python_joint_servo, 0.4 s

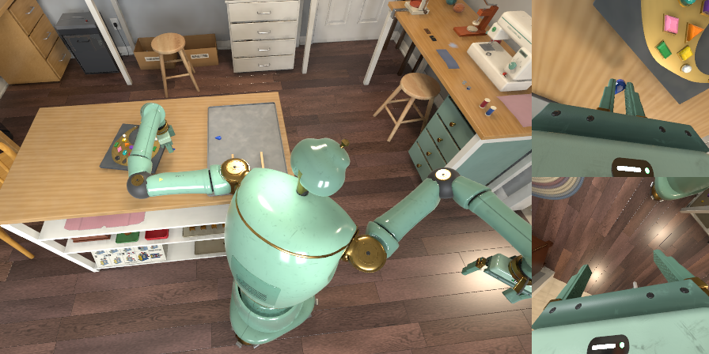R joints 129 13 62 108 15 132 3, 257 -565 193, 0 0 -100, 0 100 0, 110. L joints 106 138 -78 107 138 -123 -19, 156 638 59, 2 -1 -100, 51 86 0, 18. Torso joints 147. Base. Camera -243 -139 1009, 45 30 -84, 56 -83 0
right.servo_j([2.248, 0.221, 1.085, 1.889, 0.266, 2.298, 0.047])
right.gripper.move(0.110)
left.servo_j([1.857, 2.410, -1.358, 1.867, 2.416, -2.141, -0.326])
left.gripper.move(0.018)
torso.move(0.147)
base.move(0.000, 0.000, 0.000)

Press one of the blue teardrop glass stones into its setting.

left.servo_j([1.799, 2.459, -1.385, 1.597, 2.364, -2.066, -0.130])
left.gripper.move(0.009)
